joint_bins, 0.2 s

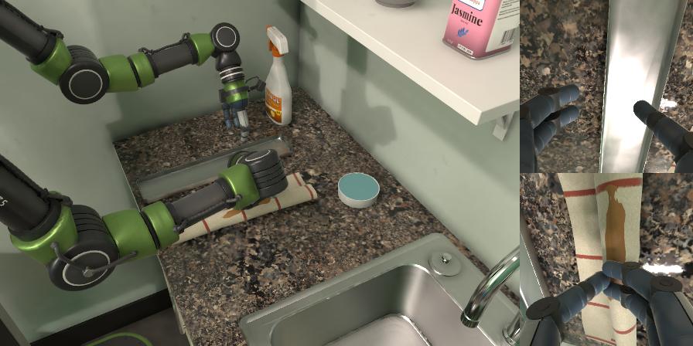R joints -7 11 81 58 -84 96, 536 -27 57, 0 31 -95, -2 -95 -31, 0, tips 0 -6 144, 12 5 146, -12 3 146. L joints 5 27 66 40 -97 87, 627 195 77, 0 0 -100, -3 -100 0, 54, tips 0 36 145, 12 -35 147, -12 -35 146. Torso joints 803. Camera 262 -746 837, 30 67 -67, 90 -43 -3

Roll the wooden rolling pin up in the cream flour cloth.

128 129 120 129 131 122 0 128 128 128 128 127 128 128 128 128 128 128 128 128 128 128 109 128 128 128 128 128 128 128 128 128 128
